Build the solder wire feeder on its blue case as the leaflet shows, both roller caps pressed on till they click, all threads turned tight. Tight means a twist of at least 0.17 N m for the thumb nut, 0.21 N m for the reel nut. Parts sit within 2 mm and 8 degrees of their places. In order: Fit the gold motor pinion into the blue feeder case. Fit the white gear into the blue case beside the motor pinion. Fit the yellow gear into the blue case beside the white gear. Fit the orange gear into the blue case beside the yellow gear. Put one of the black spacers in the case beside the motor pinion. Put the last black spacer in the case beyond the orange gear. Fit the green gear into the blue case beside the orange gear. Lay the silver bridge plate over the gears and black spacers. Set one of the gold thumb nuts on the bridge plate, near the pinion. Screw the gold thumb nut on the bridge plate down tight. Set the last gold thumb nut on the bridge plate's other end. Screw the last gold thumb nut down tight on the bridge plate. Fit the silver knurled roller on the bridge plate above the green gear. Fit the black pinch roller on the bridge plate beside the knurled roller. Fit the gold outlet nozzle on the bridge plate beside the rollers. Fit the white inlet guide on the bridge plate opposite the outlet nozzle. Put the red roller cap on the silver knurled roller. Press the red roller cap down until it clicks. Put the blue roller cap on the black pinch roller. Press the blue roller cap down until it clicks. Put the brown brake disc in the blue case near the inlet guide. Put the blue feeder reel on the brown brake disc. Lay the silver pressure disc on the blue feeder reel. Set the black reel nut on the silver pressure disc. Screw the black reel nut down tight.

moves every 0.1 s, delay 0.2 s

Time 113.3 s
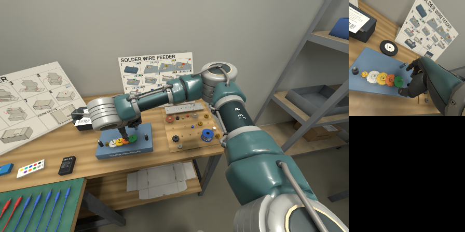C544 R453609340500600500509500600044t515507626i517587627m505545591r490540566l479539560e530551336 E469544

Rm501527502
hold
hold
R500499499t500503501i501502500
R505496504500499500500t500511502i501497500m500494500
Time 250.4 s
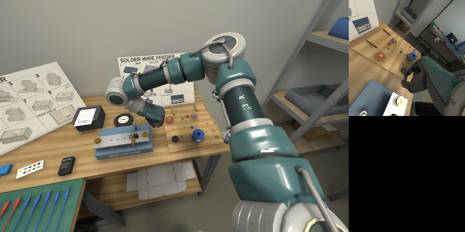C544 R478610349500600500598500518002t515535624i516558625m507544563r490542556l478541551e527533333 E469544

R464498491500501500500e466505492
R475501494
R485505496
R493506498
hold
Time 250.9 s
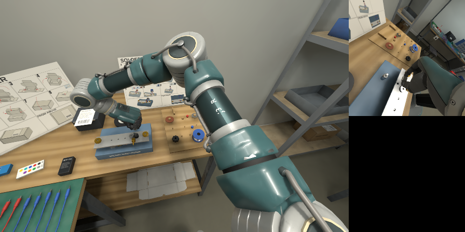C544 R457609345501600500599499517002t515535624i516558625m507544563r490542556l478541551e507532329 E469544

hold
hold
R500500498
R500503499500501501500
R500505499500502500500
R499505499
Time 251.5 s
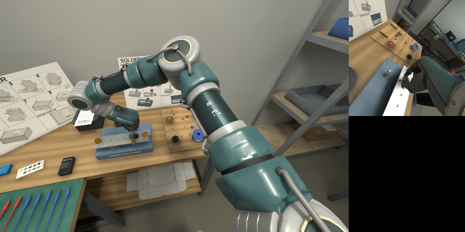C544 R455611344500600500598500517002t515535624i516558625m507544563r490542556l478541551e505534328 E469544

R499505499
R500505499
R500505498
R500503498
R500502499
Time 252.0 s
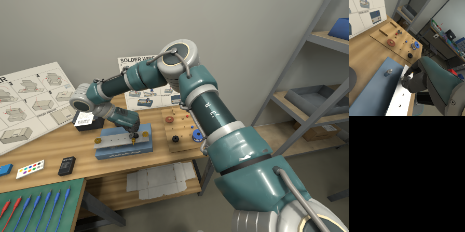C544 R455614345500600500599500516002t515535624i516558625m507544563r490542556l478541551e504536329 E469544

R500502499
R500503499
R500503498
hold
Rt503514495m500501500r499501499l500501500
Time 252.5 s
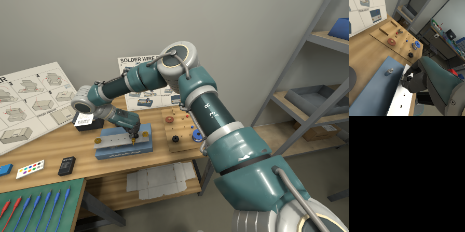C544 R455616345500600500599500516002t515535624i516558625m507544563r490542556l478541551e504537329 E469544

hold
R499500499
hold
hold
hold
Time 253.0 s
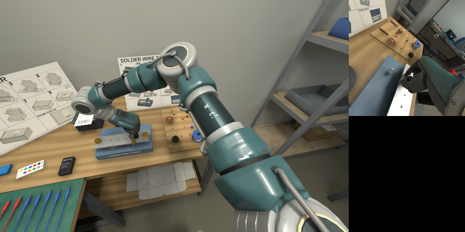C544 R455616344500600500599500516002t516535624i516558625m507545563r490543556l478542551e504537329 E469544

hold
hold
R500501499
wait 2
Rt501510497i502490497
R500500499t500503499i500496499
Rt500499500i500501500
Rt500499500i500501500
Rt500498500i500502500
Rt500498500i499502500
Rt500495500i499506500m500499502r500499501l500499501
Rt500497500i499507500m500501504r500499502l500500503
Rt500498500m500500505r500500505l500499504
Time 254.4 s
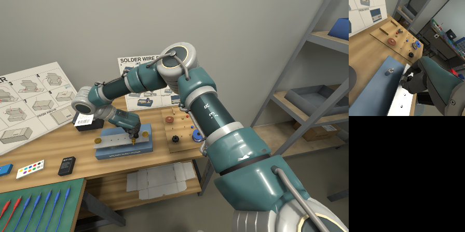C544 R455616345500600500599500516006t516532624i516560625m507545563r490543556l478542551e504537329 E469544

Ri500505500r500499504l501498506
R500498498t500499500i500503500m499497505r500498506
R500493498m499498504l501500502
R499488499i500499500m500499504r500499504l501500502
R499487499i500497500
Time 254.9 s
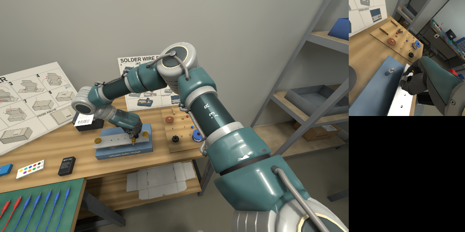C544 R455616344501600500599500516012t516529624i515568625m507544569r490541562l478540557e504537329 E469544

R500490498m500501502
R500494498
hold
Rm500500501
hold
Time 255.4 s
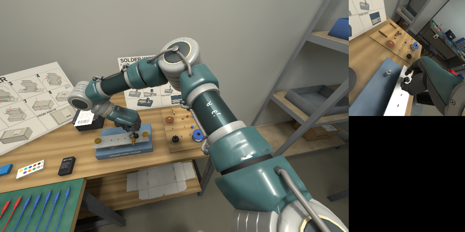C544 R455611344500600500599500516012t515528624i515566625m506543574r490540566l479539559e505535329 E469544

hold
Rt499496501i499506501
Rt499484502i499519502
Rt500470501i500531500
Rt501467499i501529498
Rt501476497i501520497
Rt500488497
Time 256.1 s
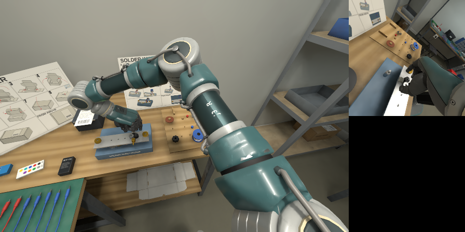C544 R455611344500600500599500516038t515512626i514586627m506543574r490540566l479539559e505535329 E469544

hold
hold
hold
R504498502500497500500t500510501i500495501
R509496505500494500500t500516501i500490501
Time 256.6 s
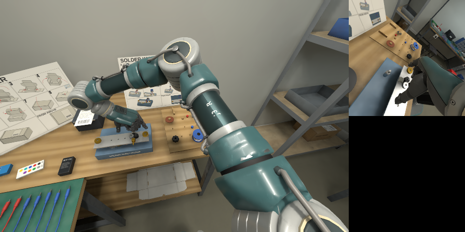C544 R455611344500600500599500516071t515488623i515604624m506543574r490540566l479539559e505535329 E469544

R517496510501490500500t500515498i500488500
R522498514501485500500t500512492e523490504
R525499516500483500500t501513483i500491490
R526499517500482500500i500488483
R526501517500482500500t500510491i501490485
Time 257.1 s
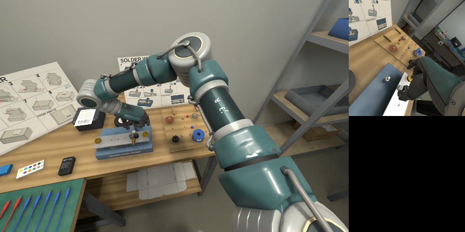C544 R461610349500600500595500530045t515506621i515590625m506543574r490540566l479539559e512532330 E469544

R527503517501482500500t500510497i501491492
R526505517501482500500t501511499i501490498
R526507517500482500500t501503499i501494499
R526509517500482500500t500499500i501494500e538509502
R527510518501482499500e543517502
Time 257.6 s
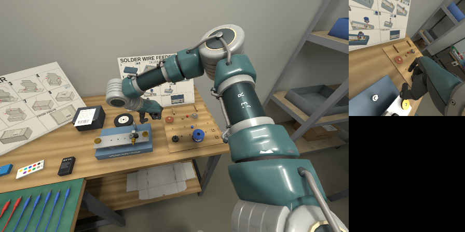C544 R475611359500600500580500560019t517524607i517572608m506543574r490540566l479539559e530529332 E469544

R528511518501482499500t500501500i500497500e543522501
R527512517500482500500t500504500e543517497
R526513517500482500500t500502500e543518494
R527513517501482500500t500502499i501496498m500500499e541519492
R527513518501482500500t500501500i500499500m499500500e539519490
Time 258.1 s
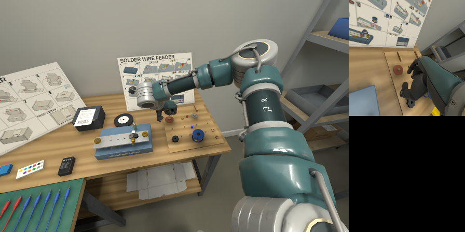C544 R490617368500600500555500583015t517525606i517566608m506543574r490540566l479539559e551537332 E469544

R527513517501482500500t500502499i500498499m500500499e537519488
R527513517501482500500t500501501i499502501m500500501e535516486
R527512517500482500500
R526512517500482500500
R524511516501483501500
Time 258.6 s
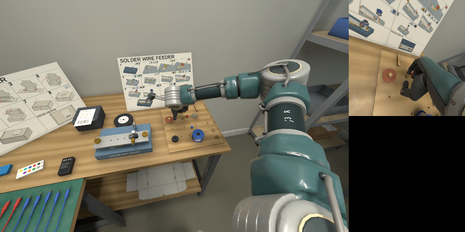C544 R504624378500600500524500597011t517528606i518565607m506543574r490540566l479539559e571546326 E469544

R520510513501486501500e520513488
R517507510500489500500e514511491
R512505507500492500500
R507502504501495500500
R503501501
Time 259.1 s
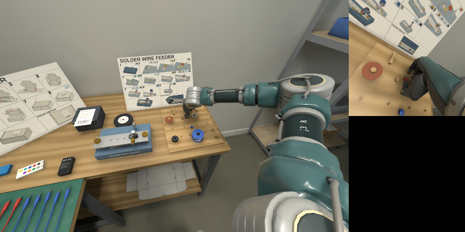C544 R516630387500600500496500600012t517528607i517566608m506543575r490540566l479539559e583552319 E469544

hold
hold
hold
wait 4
R500506497
R500513497
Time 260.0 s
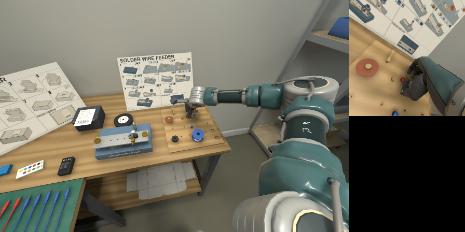C544 R518631388500600501491499600012t517528607i517566608m506543575r490540566l479539559e584552318 E469544

R500514498
R499510498
R499505498
hold
hold
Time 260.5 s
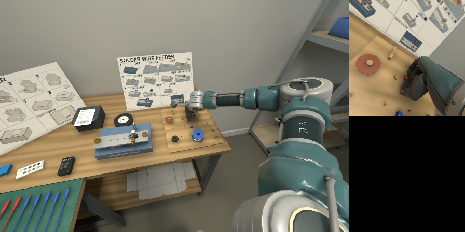C544 R518637387500600500492500600012t517528607i517566608m506543575r490540566l479539559e583554319 E469544

Rt501503500i501497500
Rt501505500i501495500
Ri501495500
Ri500495500
Ri500495500
Rt500501500i501495500
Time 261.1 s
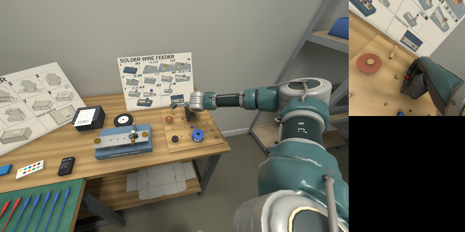C544 R518637387500600501492499600005t518532607i518562608m506543575r490540566l479539559e583554319 E469544

Rt500498499i500499499
Rt500501498i500498498m500500498r500501499
Rt500504497i500496497m500500497r500500497l500500497
Rm500500497
Rt501505498i501495498m500500497r500500497l501500497
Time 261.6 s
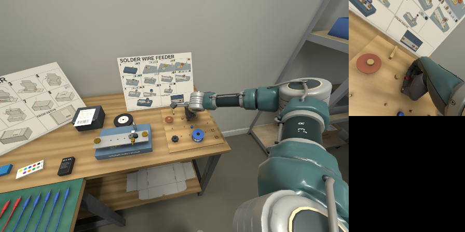C544 R518637387500600501492499600004t518532606i518558607m506543574r490540565l479539559e583554319 E469544

Rm500500497r500500497l501501498
R499498499t500504499m500500497l501501498
R497491497499499500500m500500497r500501497l500500498
R493483493m500500497l500500498
R483480485500498500500
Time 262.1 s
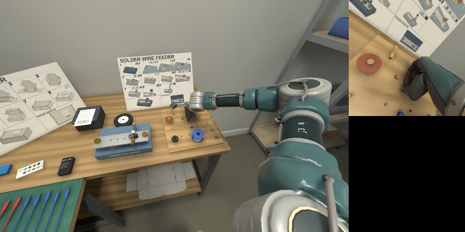C544 R518637387500600501492499600001t518534606i519557608m506544569r490540561l479540555e583554319 E469544

R472480478501497500500m500500497r500501498l500501498
R464482473500496500500e490493507
R461484471500496500500e484491510
R460484470500495500500m500501498r500501499l500501499e484491510
R460484470500495500500e481493511
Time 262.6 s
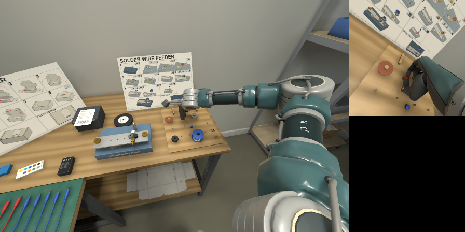C544 R507628379500600500487500599001t518534606i519557608m506544565r490541557l478541552e582552320 E469544

R460484470499496500500e479491512
R460485469499495500500e477493512
R460485469500495500500e474492512
R461485469500495500500e472491511
R460485470500496500500e468490511
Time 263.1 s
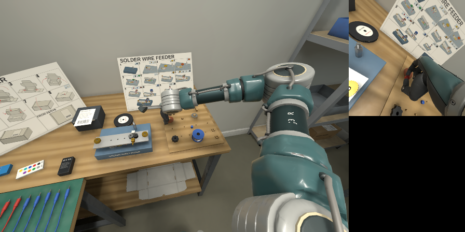C544 R486620364500600500478500598002t518534606i519557608m506545563r490542557l478542551e571547327 E469544

R460487470500496500500e465490510
R461491470500495500500
R463494472500495500500
R469496476499496500500
R476498481499497500500
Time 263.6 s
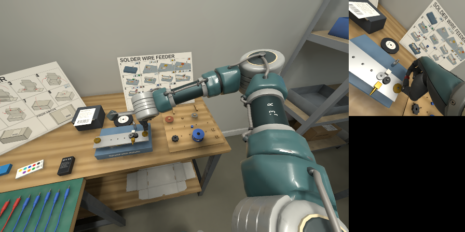C544 R465612348500600500470500595002t518534606i519557608m506545563r490542557l478542551e553541332 E469544

R485501487
R491503492
R495502496
hold
hold
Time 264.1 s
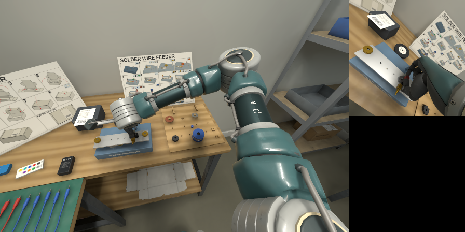C544 R454612340500600499466501594002t518534606i519557608m506545563r490542557l478542551e541541335 E469544

hold
R500501498
R500503498e498499500
R499504498
R499505498
R500506498
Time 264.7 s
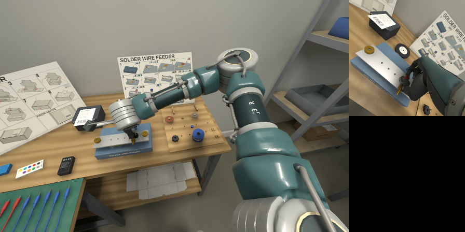C544 R453613339500600499466501594002t518534606i519557608m506545563r490542557l478542551e540541335 E469544

R500504498
R500502499
R500502499
R500502499
R500502498
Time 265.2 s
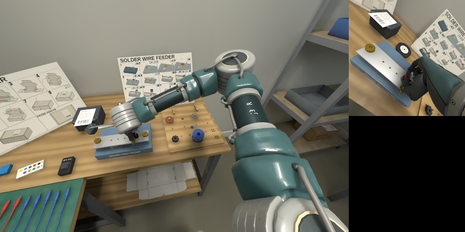C544 R453616339500600499466501594002t518534606i519557608m506545563r490542557l478542551e540543335 E469544

R499501498
hold
hold
hold
Rt501502499i501497498
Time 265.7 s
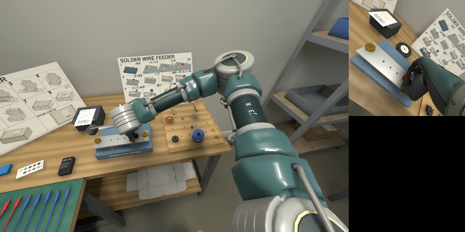C544 R453617339500600499466501594002t518534606i519558608m506545563r490542557l478542551e539543335 E469544

Rt500501500i500499500
Rt500499500i500501500
R500499499t500498500i500502500
Rt500497500i500502499
R500499499501500500500t500497501i500503500
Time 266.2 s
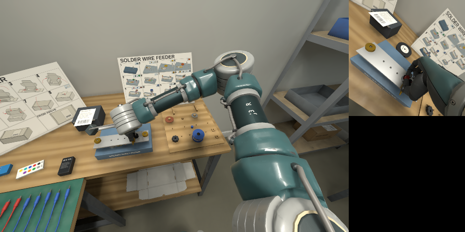C544 R453617339500600499466501594003t518533606i519558608m506545563r490542557l478542551e539543335 E469544

Rt500496500i499506500m500499504r500499502l500499501
Rm500499506r500499504l501498505
Rm500500506l500499503
Rm500500506r500499506l501499505
Rm500500505l501499504
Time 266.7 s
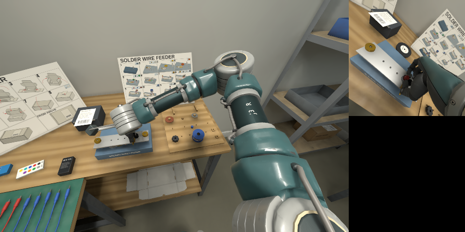C544 R453617339500600500466500594011t518528606i518565608m506544566r490541559l478541553e539543335 E469544

Rm500500504r500499504
R500496498l500500502
R500491498r500500501l500500501
R501489496
R503493490
